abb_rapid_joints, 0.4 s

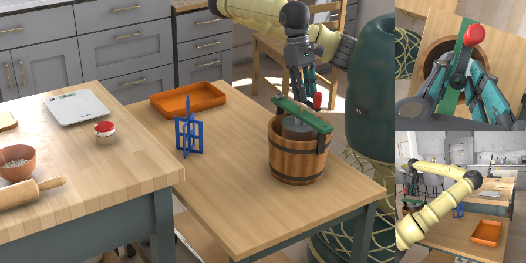R joints 116 31 97 114 121 80 -3, 540 87 285, 0 31 -95, 100 1 0, 27. Torso joints 406. Camera 1530 1201 1010, -42 -76 -50, -87 50 -2
MoveAbsJ [116.4,30.5,97.1,114.0,120.6,80.4,-3.1], vmax, fine, tool0;
g_MoveTo 27.0;
Set_torso [405.6];

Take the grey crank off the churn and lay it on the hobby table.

MoveAbsJ [118.1,32.9,96.6,112.4,121.7,82.4,-1.2], vmax, fine, tool0;
g_MoveTo 18.3;
